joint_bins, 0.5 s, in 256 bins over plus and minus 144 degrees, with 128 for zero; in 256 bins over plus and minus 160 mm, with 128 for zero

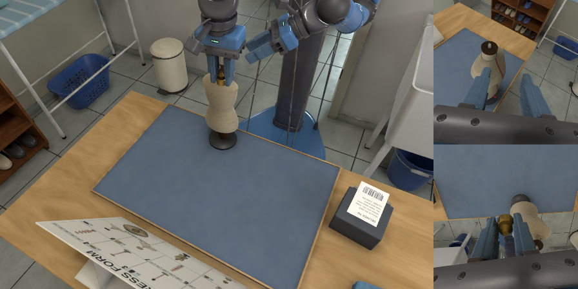R joints -21 58 54 0 -112 -166, 674 7 379, -1 0 -100, 11 -99 0, 25. L joints -7 3 120 45 -85 134, 500 2 337, 35 -76 -54, -91 -42 0, 46. Torso joints 835. Base. Camera 1154 281 821, -53 -33 -78, -48 88 -5

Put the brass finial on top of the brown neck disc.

128 128 128 128 128 128 41 128 128 128 128 128 128 123 128 76 97 128
